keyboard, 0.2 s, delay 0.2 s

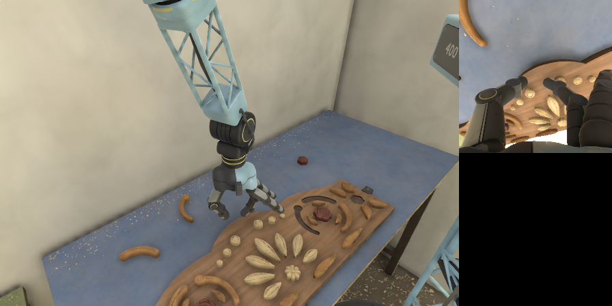R -6 581 553, -1 100 0, 98 1 19, 30, tips 0 -28 176, 30 121 161, 0 26 179, -30 124 158. Base. Camera 661, -2 56 83, 100 4 0

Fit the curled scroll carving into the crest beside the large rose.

> a39 w20 l1 x1
